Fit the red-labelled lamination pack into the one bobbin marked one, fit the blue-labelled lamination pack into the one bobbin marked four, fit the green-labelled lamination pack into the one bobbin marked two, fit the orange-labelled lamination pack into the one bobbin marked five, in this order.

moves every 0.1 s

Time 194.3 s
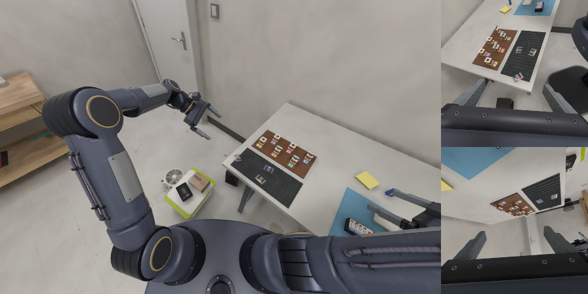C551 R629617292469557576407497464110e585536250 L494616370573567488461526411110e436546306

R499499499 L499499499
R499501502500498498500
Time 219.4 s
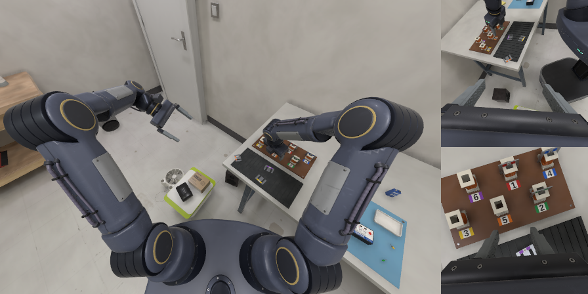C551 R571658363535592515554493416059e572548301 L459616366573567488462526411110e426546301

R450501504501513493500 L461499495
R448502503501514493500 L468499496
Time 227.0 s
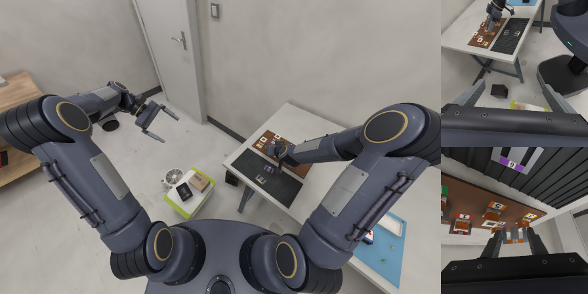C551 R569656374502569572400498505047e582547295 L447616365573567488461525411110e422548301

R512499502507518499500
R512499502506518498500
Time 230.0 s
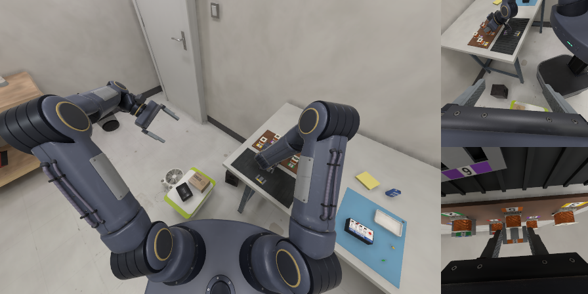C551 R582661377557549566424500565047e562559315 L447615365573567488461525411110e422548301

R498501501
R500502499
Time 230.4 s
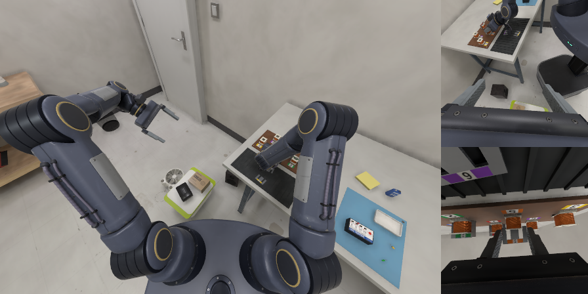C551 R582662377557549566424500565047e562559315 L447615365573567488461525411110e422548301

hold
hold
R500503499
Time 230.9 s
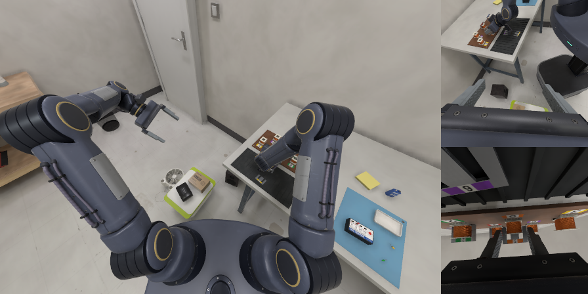C551 R582664377557549566424500565047e562561316 L447615365573567488461525411110e422548301

R500507499
R500506499
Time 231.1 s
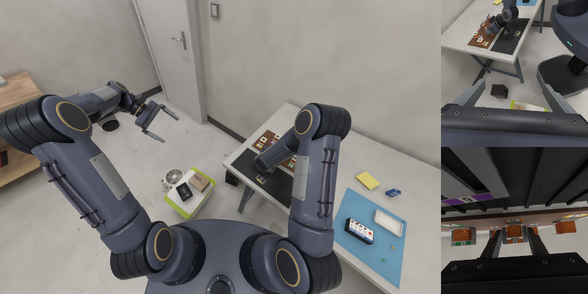C551 R582666377557549566424500565047e562562318 L447615365573567488461525411110e422548301

R500504500
hold
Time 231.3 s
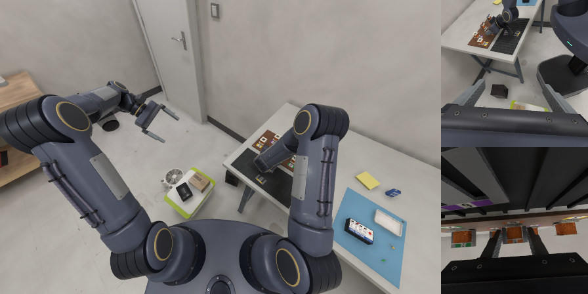C551 R582666377557549566424500565047e561563318 L447615365573567488461526411110e422548301

hold
R500501499500500500512
hold
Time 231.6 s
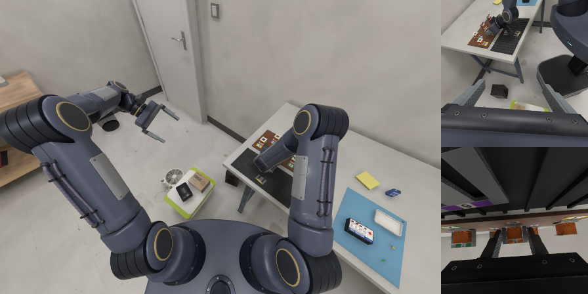C551 R582666377557549566424500565047e561563319 L447615365573567488461526411110e422548301

hold
hold
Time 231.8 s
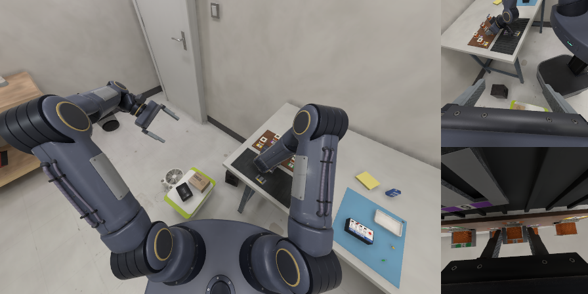C551 R582666377557548566424500565047e561563319 L447615365573567488461525411110e422548301

hold
hold
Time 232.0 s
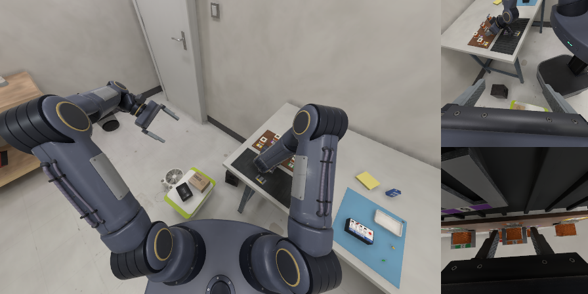C551 R581667377557549566424500565059e561563318 L447615365573567488461525411110e422548301

R501498499
R501495499
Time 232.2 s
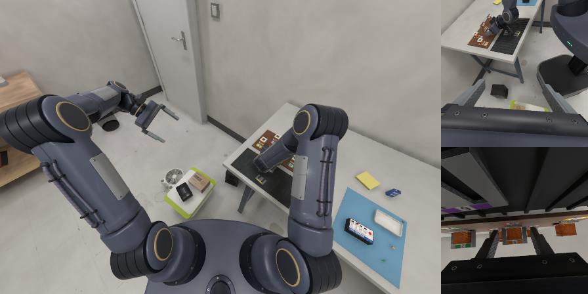C551 R581666377557549566424500565059e561563318 L447615365573567488461525411110e422548301

R501490499
R500483499
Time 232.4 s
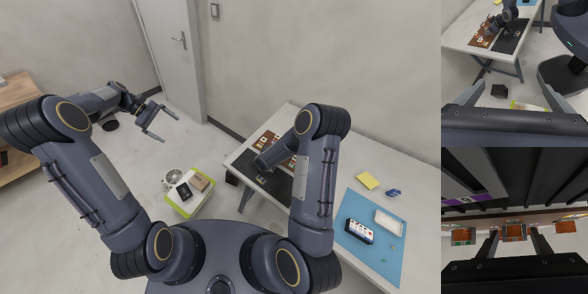C551 R582665377557549566424500565059e562562317 L447615365573567488461525411110e422548300

R500478498
R499473492
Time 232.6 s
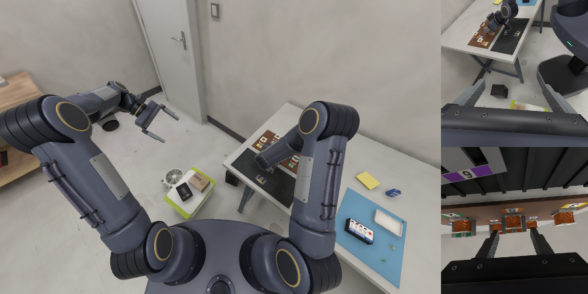C551 R582660377557549566424500565059e562558314 L447615365573567488461525411110e422548301

R497469485e500474475
R495467476
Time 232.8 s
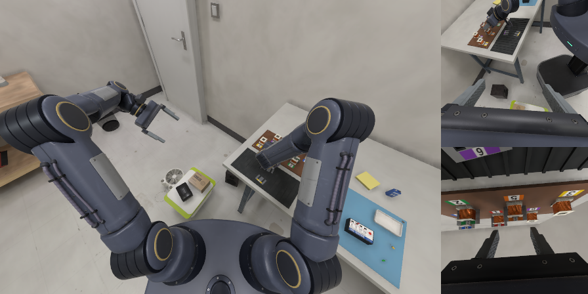C551 R581653374557549566424500565059e563552308 L447615365573567488461525411110e422548300

R494467470
R496475473
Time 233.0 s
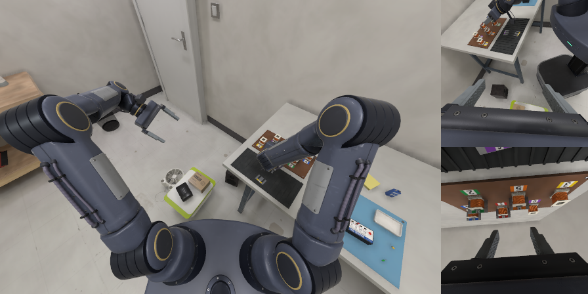C551 R579646367557549566424500565059e564546301 L447615365573567488461525411110e422548301

R497484481500500500500
R499492490
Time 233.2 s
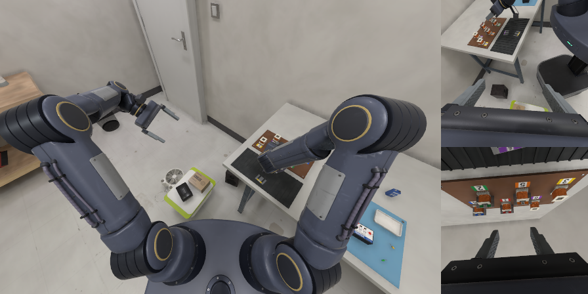C551 R579642363557549566424500565059e565543296 L447615365573567488461525411110e422548301

hold
hold
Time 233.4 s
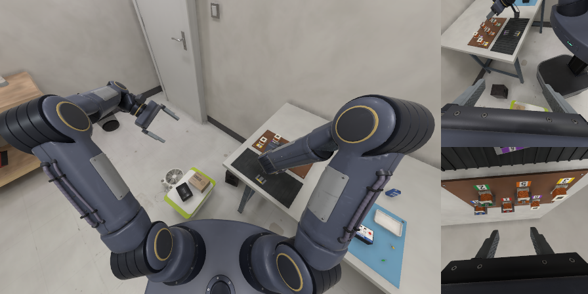C551 R579642362557549566424500565059e565542295 L447615365573567488461525411110e422548301

hold
hold
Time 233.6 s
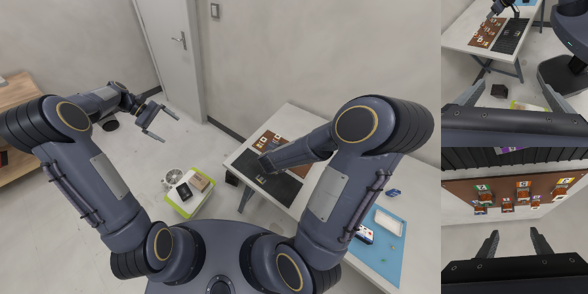C551 R579642362557549566424500565059e565543295 L447616365573567488461525411110e422548301

hold
hold
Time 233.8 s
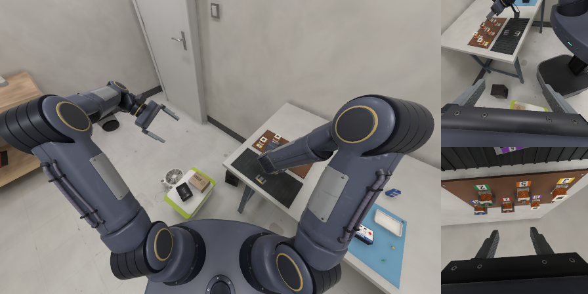C551 R579642362557549566424500565059e565543295 L447615365573567488461525411110e422548301

hold
hold
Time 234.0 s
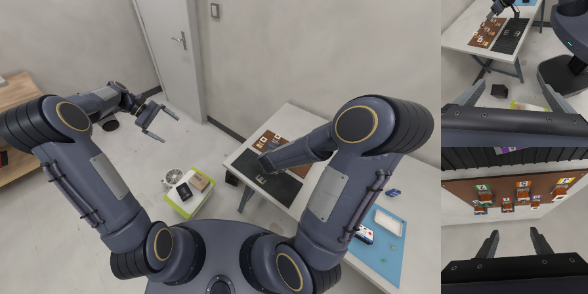C551 R579642362557549566424500565059e565543295 L447615365573567488461525411110e422548301

done
